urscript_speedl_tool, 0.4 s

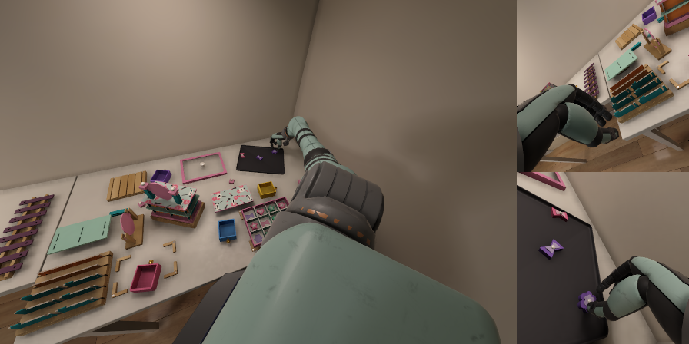R 121 601 713, 0 100 0, -72 0 69, 9, tips 12 24 105, 13 55 106, 6 36 62. L -466 442 -77, 0 100 0, 59 0 -80, 14, tips 13 -26 105, 17 -52 106, 3 -52 106. Base. Head -59 46. Camera 637, 4 75 66, 100 -5 0

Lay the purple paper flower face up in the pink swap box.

speedl(in_tool([0.001, 0.001, 0.033, 0.00, 0.00, 0.00]), a=5) # right
rq_move(226) # right
set_thumb([0.000, 0.000, 0.000]) # right
set_index([0.000, 0.000, 0.000]) # right
set_middle([0.000, 0.000, 0.000]) # right
speedl(in_tool([0.000, 0.000, 0.000, 0.00, 0.00, 0.00]), a=5) # left
rq_move(210) # left
set_thumb([0.000, 0.000, 0.000]) # left
set_index([0.000, 0.000, 0.000]) # left
set_middle([0.000, 0.000, 0.000]) # left
set_base([0.000, 0.000, 0.000])
set_head([0.00, 0.00])
